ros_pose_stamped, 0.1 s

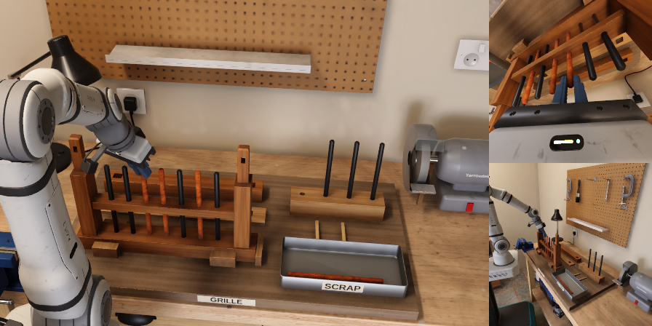R 428 54 258, 41 -9 -91, 22 98 0, 11. Camera -455 -477 1001, 77 26 -58, 32 -95 1
pose: {position: {x: 0.4283, y: 0.0544, z: 0.2581}, orientation: {x: 0.108, y: 0.970, z: -0.024, w: 0.217}}
gripper: {position: 0.0113}

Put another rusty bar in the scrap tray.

pose: {position: {x: 0.4283, y: 0.0545, z: 0.2649}, orientation: {x: 0.108, y: 0.970, z: -0.024, w: 0.217}}
gripper: {position: 0.0000}
